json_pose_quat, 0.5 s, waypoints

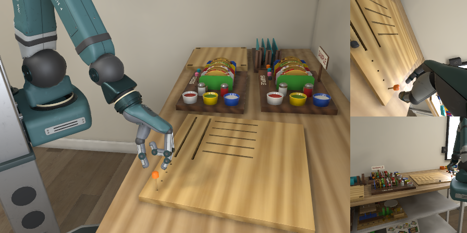R 179 -401 92, -28 -26 -92, 70 -71 -1, 15, tips 15 25 125, 16 68 126, 6 43 74. Base. Camera -62 -893 495, 47 75 -46, 83 -55 -6
{"arm": {"position": [0.179, -0.401, 0.092], "rotation": [0.070, 0.906, 0.375, -0.183], "gripper": 0.015, "thumb": [0.015, 0.025, 0.125], "index": [0.016, 0.068, 0.126], "middle": [0.006, 0.043, 0.074]}, "base": [0.000, 0.000, 0.000]}

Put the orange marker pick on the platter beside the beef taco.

{"arm": {"position": [0.181, -0.395, 0.090], "rotation": [0.079, 0.867, 0.436, -0.228], "middle": [0.006, 0.044, 0.074]}}
